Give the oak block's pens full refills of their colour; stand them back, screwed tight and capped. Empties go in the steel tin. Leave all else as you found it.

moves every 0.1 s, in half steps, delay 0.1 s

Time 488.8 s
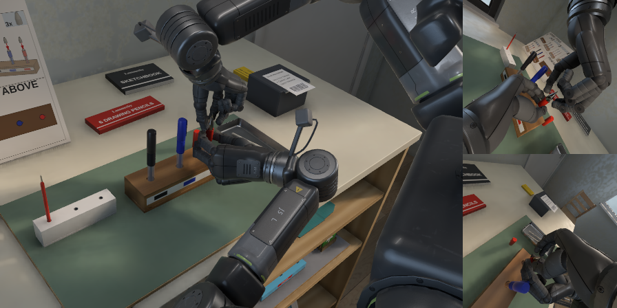C536 R503611422500600500558500581018t515530624i524564625m507564626r490540566l479539560e555537431 L503620421453521586588500548008t515465624i523442625m506442625r490457556l478458551e507638333

hold
hold
Rt500504501i499497501m500494500
hold
Rt500505500i500496500m500494499
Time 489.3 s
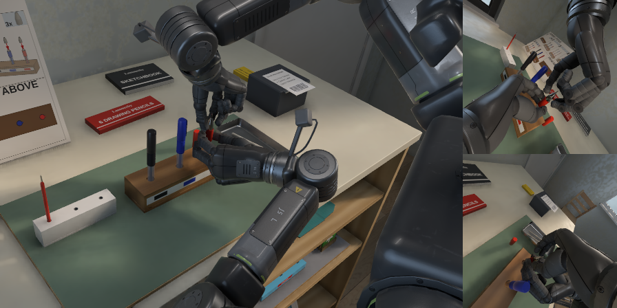C536 R503611422500600500558500582015t515532625i524563626m507561626r490540566l479539560e555537431 L503620421453521586588500548008t515465624i523442625m506442625r490457556l478458551e507638333

Rt500506500i500494500m500494500
Rt500506500i500494500m500494500
Rt500501500i500494500m499500500
Rt500500499i500494500
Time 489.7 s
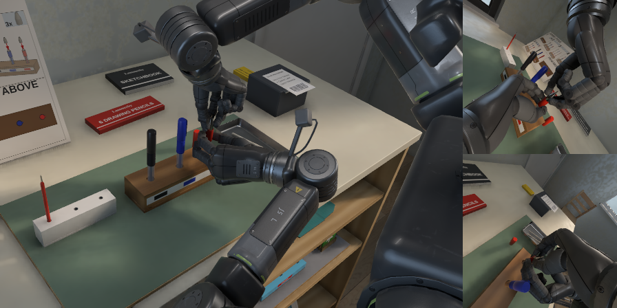C536 R503611422500600500558500582006t515535626i524556626m507556627r490540566l479539560e555537431 L503620421453521586588500548008t515465624i523442625m506442625r490457556l478458551e507638333

Rt500508498i500498499m500496498
Rt500513497i499497498m500493498r500500498l500500498
R501498498500494500500t500512497i499499498r500500497l501500497
R501498498500460500500t500512497i499498499
